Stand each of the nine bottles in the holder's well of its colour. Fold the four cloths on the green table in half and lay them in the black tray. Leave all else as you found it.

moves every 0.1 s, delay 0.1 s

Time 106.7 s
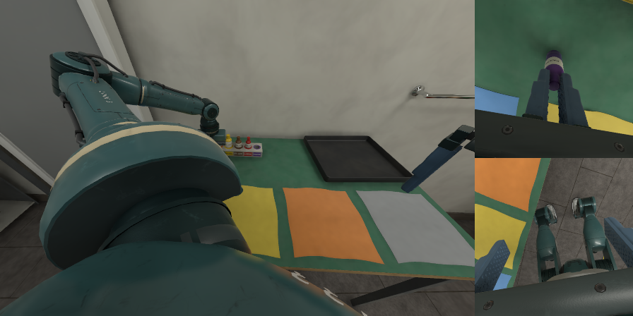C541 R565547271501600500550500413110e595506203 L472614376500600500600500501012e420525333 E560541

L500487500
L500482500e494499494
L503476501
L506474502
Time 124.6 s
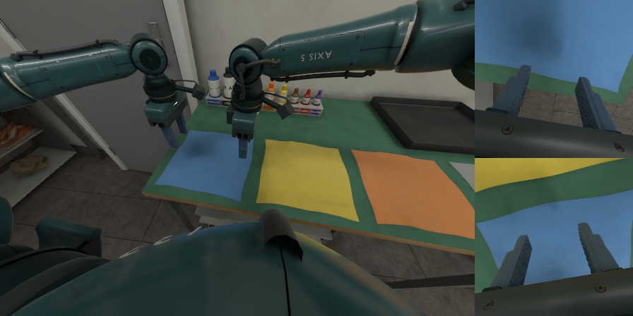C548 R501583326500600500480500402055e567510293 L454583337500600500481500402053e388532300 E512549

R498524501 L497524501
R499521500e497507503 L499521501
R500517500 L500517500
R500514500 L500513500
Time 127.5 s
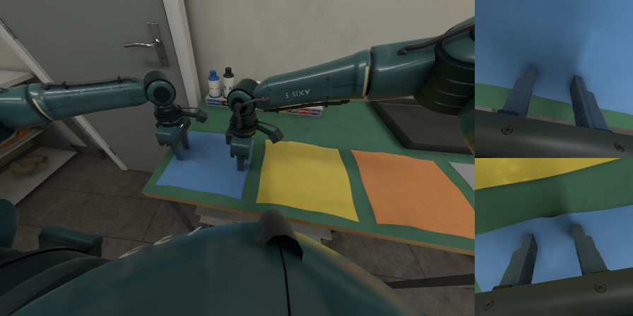C548 R500598327500600501480501402041e564518297 L453598338500600501481501402041e388539300 E512549

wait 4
R500500500 L500500500500500500500
hold
L500501500500500500503
hold
hold
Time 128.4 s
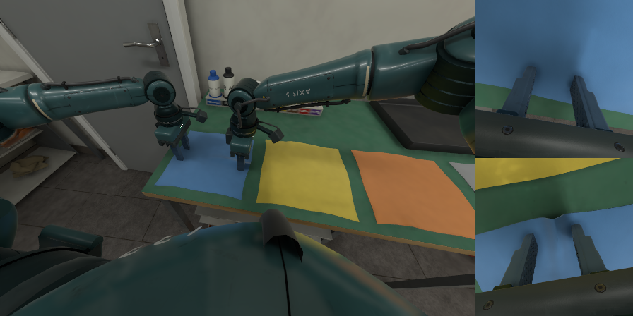C548 R500598327500600500480500402040e565518297 L453598338500600501481501402043e388539300 E512549

L500501500500500500497
R500502500 L500502500
R500504500 L500504500499500499500
R500504500 L500505500
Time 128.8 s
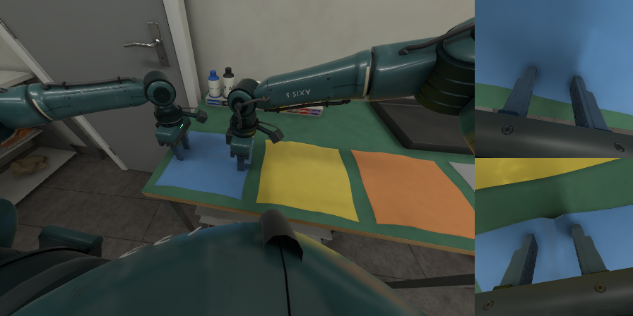C548 R500598327500600501480500402041e565518297 L453598338500600501481501402040e388539300 E512549

R500504500500500500495 L500505500500500500495
L500505500500500500500
hold
hold
R500504501500500500493 L500505500499500500494
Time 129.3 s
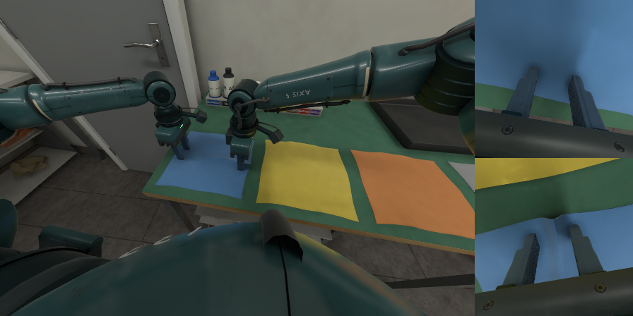C548 R500598327500600501480501402037e565518297 L453598339500600501481501402036e387539300 E512549

hold
hold
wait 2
R500501501 L500501501500500500500
hold
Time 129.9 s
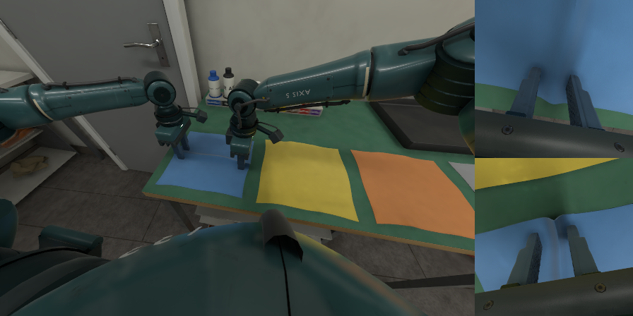C548 R500598327500600501480501402030e564518297 L453598339500600501481501402031e388539300 E512549

R500501501500500500503
L500501500500500500503
R500501500
R500501500500500500497 L500501500500500500497
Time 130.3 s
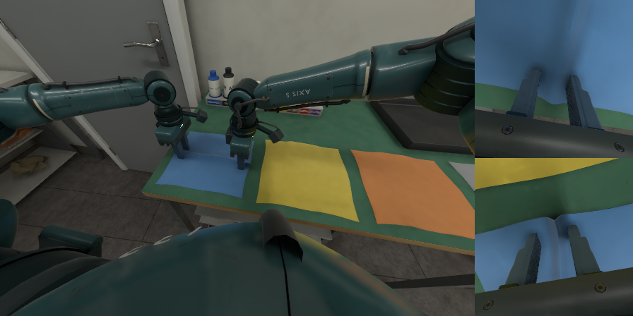C548 R500598327500600501480500402033e564518297 L453598338500600501481501402033e388539300 E512549

R500502500 L500502500
R500503500500500500492 L500504500500500499492
R500504500
R500504500500500500492 L500504501499500500492
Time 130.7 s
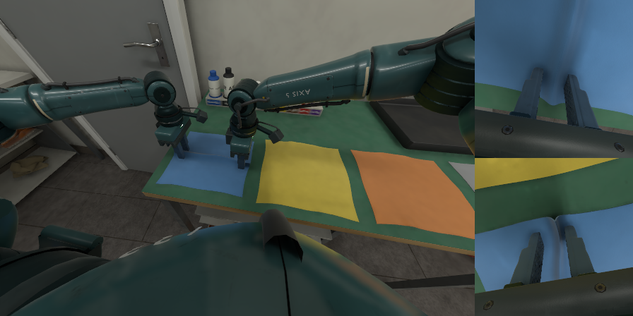C548 R500598327500600501480501402024e564518297 L453598339501600501481501402024e387539300 E512549

hold
R500504501500500500492 L500504500500500500493
hold
R500504500500500500496 L499504500499500500496
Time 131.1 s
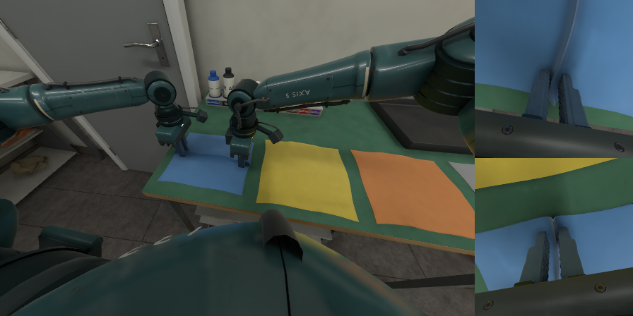C548 R500598327500600501480501402010e564518297 L453598339500600501480501402011e388539300 E512549

hold
R501504503500500500497 L500504500500500500497
hold
hold
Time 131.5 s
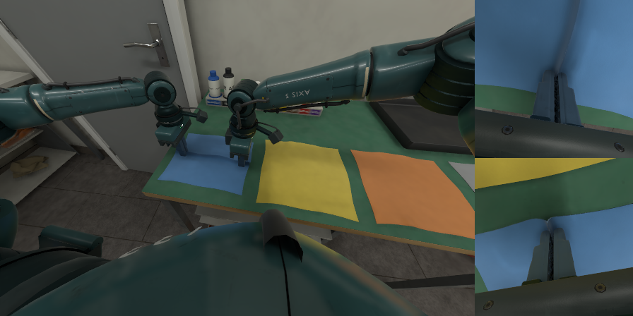C548 R500598327500600500480500402002e564518297 L453598339500600501480501402003e388539300 E512549

hold
R501502502 L499503501
R501501502 L499501501499501499500
R501497502500501500500 L500498500
R500493501500502500500 L500494500499502500500
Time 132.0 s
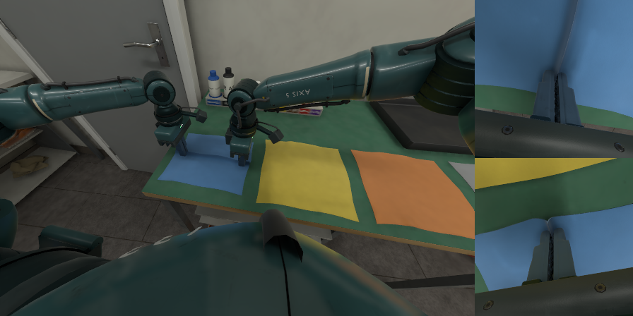C548 R500598327500600500480500402002e564518297 L453598338501600500480501402003e388539300 E512549

R500487501500502500500 L500487500499503500500
R500482500500502500500 L500481501
R500478500500502500500 L500478501500501500500
R500476500 L500476500
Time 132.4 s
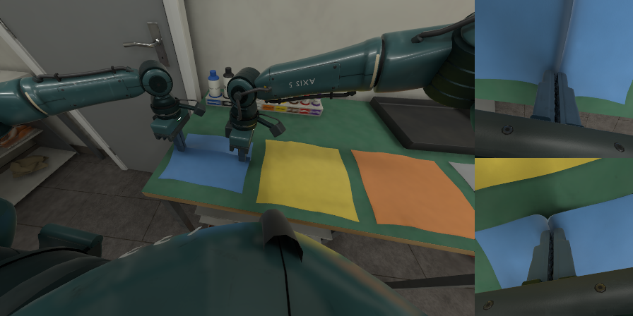C548 R500592327500600500477500403002e565516296 L453592338501600500477500403003e388537300 E512549

R500474500 L500474500499501501500
R500473500 L500474500
R500473500 L500473500500500500500
R500473500 L500473500
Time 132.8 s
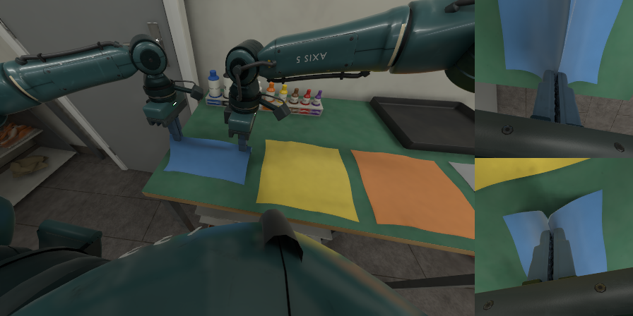C548 R500580327500600501476500403002e566511294 L453580338500600499476499403003e388534300 E512549

R501473500 L501473500e503487501
R503473500 L503474500
R505474500 L505475500
R507476500 L508476499
